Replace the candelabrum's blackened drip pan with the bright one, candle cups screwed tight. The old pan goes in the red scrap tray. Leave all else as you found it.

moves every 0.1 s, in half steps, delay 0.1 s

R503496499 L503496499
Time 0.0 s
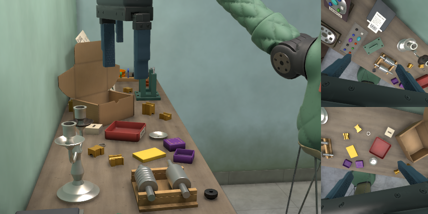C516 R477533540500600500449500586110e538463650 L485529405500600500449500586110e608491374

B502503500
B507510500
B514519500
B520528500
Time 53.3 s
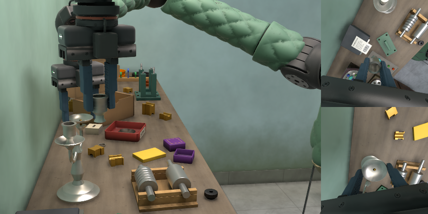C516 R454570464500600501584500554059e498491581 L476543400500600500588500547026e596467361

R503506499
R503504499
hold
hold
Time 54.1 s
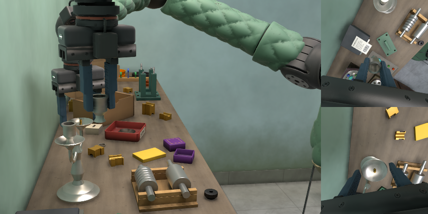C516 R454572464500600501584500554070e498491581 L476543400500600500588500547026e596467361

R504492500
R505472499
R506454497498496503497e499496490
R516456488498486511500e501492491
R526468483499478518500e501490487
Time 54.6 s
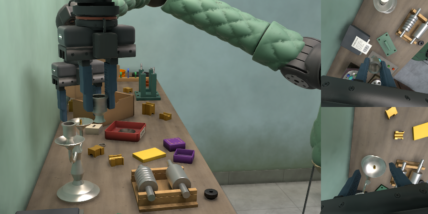C516 R455566464498600500583502556070e500489582 L476543400500600500588500547026e596467360

R529482477501472522497e500490484
R530492476501470522495
R530496476501472522500
R531496478503472523497
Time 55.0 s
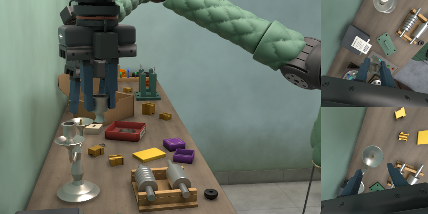C516 R461563459483598498568513572062e501485581 L476543400500600500588500547026e596467361

R531496478506472522500
R529500477506472522497
R525506480508472523500e493496475
R523510483509474521497e492500474 L502498504500498500500
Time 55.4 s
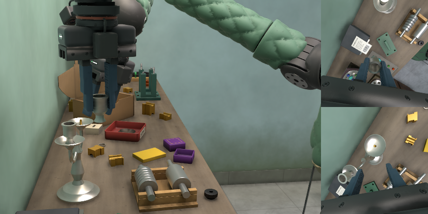C516 R467563454466594497547520586056e502482578 L476543400500600500588500547026e596467361

R518516485509474521500 L494502522500496500500
R514524487510474522496 L488504546500494500500
R509534492512474523500 L480508571499490502500
R505544496514474524497 L475510587499486502500
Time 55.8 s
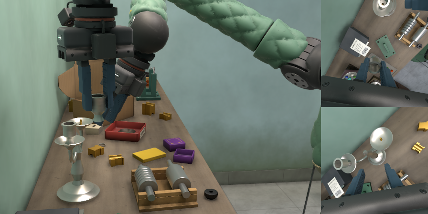C516 R470568451452587495526519595049e502480573 L473544407500600500586500551026e591467367

R501548498514476524500e482516467 L473514595500484500500
R497552498513476521500 L472514597502484501500
R481558496515476522500 L469514598502486501500
R466560494515478522500 L471512594500486500500
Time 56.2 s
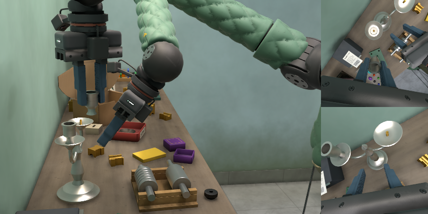C516 R468580451438579494504511599046e499482567 L466548428500600500580500561026e581468381

R451562493516482521500 L472514597500484500500
R441556494513486517497 L473514595501484503500e445524579
R450546494507490511497 L473512595501486503500
R465532496501496505497 L473510591500486500500
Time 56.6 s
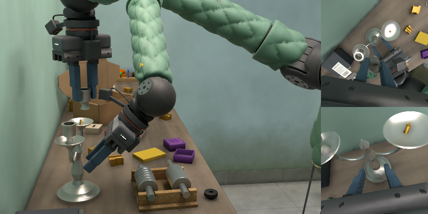C516 R457594449429570493490500600044e495487559 L459552450500600500572500570026e571470398

R480514498 L480508571500488500500
R494506499 L487504550501492503500
L498500524
hold
